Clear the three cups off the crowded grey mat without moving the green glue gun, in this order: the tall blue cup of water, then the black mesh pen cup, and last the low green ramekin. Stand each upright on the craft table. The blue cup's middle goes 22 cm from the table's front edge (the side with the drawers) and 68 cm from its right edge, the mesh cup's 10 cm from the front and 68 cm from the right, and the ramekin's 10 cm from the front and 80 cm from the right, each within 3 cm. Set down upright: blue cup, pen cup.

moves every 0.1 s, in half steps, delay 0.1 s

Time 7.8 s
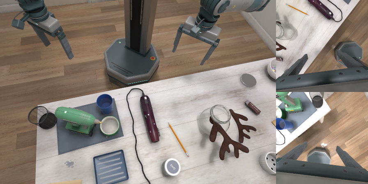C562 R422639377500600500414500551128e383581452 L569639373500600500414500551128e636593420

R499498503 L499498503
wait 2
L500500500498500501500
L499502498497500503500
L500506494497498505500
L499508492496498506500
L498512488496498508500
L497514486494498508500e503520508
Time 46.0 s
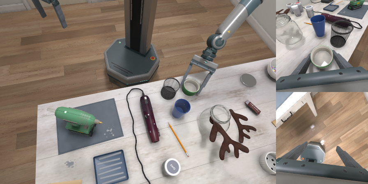C562 R406639425500600500414500551128e350583487 L584685356465571439413500550088e649582448

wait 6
L499496503
hold
hold
hold
L503490509
L508482516
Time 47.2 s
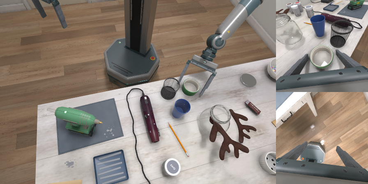C562 R406639425500600500414500551128e350583487 L584685356465571439413500550121e649583448

L514462529
L522442541
L525420551
L529406556
L525404551
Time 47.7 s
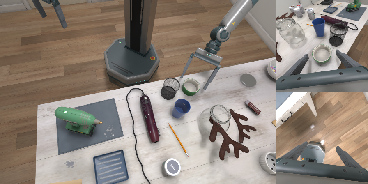C562 R406639425500600500414500551128e350583487 L587677362465571439413500549121e650575454

L520414542
L514432529
L509452520
hold
L502484506
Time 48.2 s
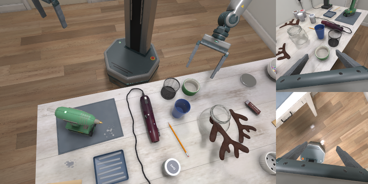C562 R406639425500600500414500551128e350583487 L591663369465571439413500550121e647558464

hold
hold
hold
hold
hold
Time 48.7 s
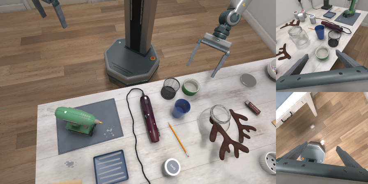C562 R406639425500600500414500551128e350583487 L591662369465571439413500550121e647557465

hold
hold
hold
hold
hold
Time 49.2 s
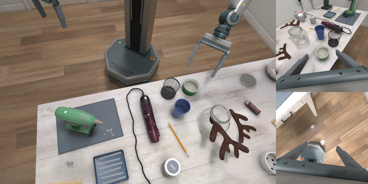C562 R406639425500600500414500551128e350583487 L591662369465571439413500550121e647557465

done
